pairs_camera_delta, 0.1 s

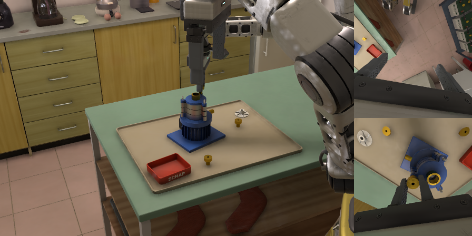R 83 -111 1460, 3 87 48, -26 48 -84, 26. L 55 -95 732, 3 87 49, -37 46 -81, 110. Base. Camera 804, -3 -87 -49

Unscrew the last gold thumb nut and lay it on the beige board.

R: position x=+0 y=+0 z=+0 rotation rx=+0.6 ry=+18.8 rz=+10.4 grip=+15 | L: position x=+0 y=+0 z=+0 | base forward=+0 left=+0 turn_left=+0.0
